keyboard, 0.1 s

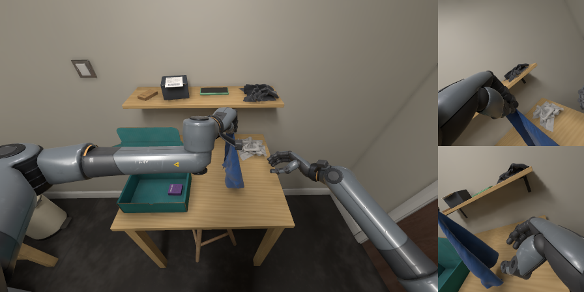R 214 496 435, -88 47 8, 9 -1 100, 36, tips 17 21 123, 26 73 124, 6 73 125, -15 74 121. L 48 344 466, 25 86 44, -29 50 -82, 0, tips 14 -45 123, 24 -50 125, 6 -52 126, -13 -47 121. Base. Head 0 42. Camera 1460, 0 67 74, 100 0 0

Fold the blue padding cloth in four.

-
